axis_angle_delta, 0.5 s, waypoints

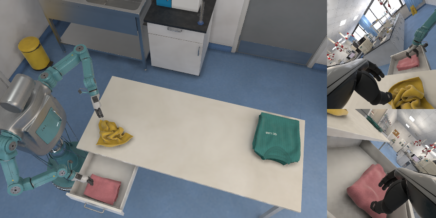R 428 -211 775, 13 1 -99, 99 1 13, 45, tips 15 16 124, 21 77 125, 4 77 126. L 415 186 1082, 11 -13 -99, -64 75 -17, 45, tips 15 -17 124, 21 -77 125, 4 -77 125. Base. Camera 1165 -572 2678, -18 49 -85, 95 30 -3

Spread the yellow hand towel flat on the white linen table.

right position: -1.4 2.2 12.8; rotation: 0.01 -0.29 0.96 11.2; gripper: 4.5; thumb: 0.0 0.1 0.0; index: 0.0 0.0 0.0; middle: 0.0 -0.1 0.0
left gripper: 4.5; thumb: 0.0 0.0 0.0; index: 0.0 0.0 0.0
base: 0.0 0.0 0.0
